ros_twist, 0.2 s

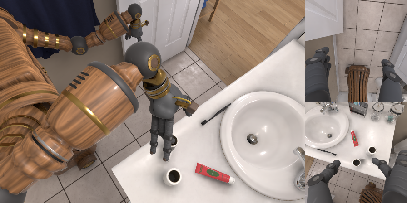R 414 -556 1150, 19 -52 -83, -94 -34 0, 80, tips 0 -50 145, 23 101 130, 0 48 147, -23 101 130. L 680 81 746, 0 0 -100, 0 -100 0, 126, tips 0 76 145, 23 -74 147, 0 -74 147, -23 -74 147. Camera 230 -632 1654, 29 32 -90, 81 -59 5

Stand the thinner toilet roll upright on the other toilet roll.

right_twist: {linear: {x: -0.001, y: 0.001, z: -0.095}, angular: {x: 0.00, y: 0.00, z: 0.00}}
right_gripper: {position: 0.080}
right_thumb: {thumb_x: 0.000, thumb_y: 0.000, thumb_z: 0.000}
right_index: {index_x: 0.000, index_y: 0.000, index_z: 0.000}
right_middle: {middle_x: 0.000, middle_y: 0.000, middle_z: 0.000}
right_ring: {ring_x: 0.000, ring_y: 0.000, ring_z: 0.000}
left_twist: {linear: {x: 0.000, y: -0.003, z: -0.088}, angular: {x: 0.00, y: 0.00, z: 0.00}}
left_gripper: {position: 0.126}
left_thumb: {thumb_x: 0.000, thumb_y: 0.000, thumb_z: 0.000}
left_index: {index_x: 0.000, index_y: 0.000, index_z: 0.000}
left_middle: {middle_x: 0.000, middle_y: 0.000, middle_z: 0.000}
left_ring: {ring_x: 0.000, ring_y: 0.000, ring_z: 0.000}
